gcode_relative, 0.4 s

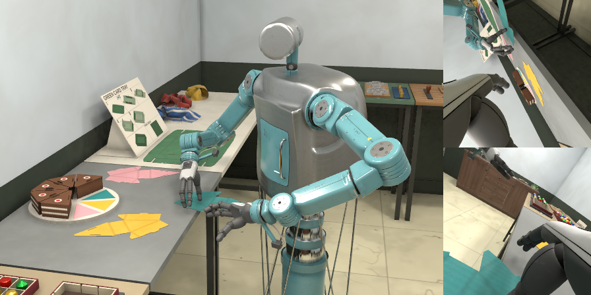R 397 -80 826, -5 32 -94, 65 73 22, 96, tips 15 -7 123, 21 106 124, 4 106 125. L 487 292 914, 92 -19 -35, 20 98 0, 96, tips 14 35 108, 21 -128 110, 4 -127 111. Base. Camera 990 1576 1598, -37 -88 -31, -92 39 0

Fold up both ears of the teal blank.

T1 M100 (thumb) 1.4 -0.1 -0.1
T2 G91 G1 X-4.8 Y-5.4 Z-4.2 A-0.3 B-0.7 C-0.7 S96.0
T2 M100 (thumb) 0.0 -1.1 0.6
T2 M100 (index) 0.1 1.0 0.4
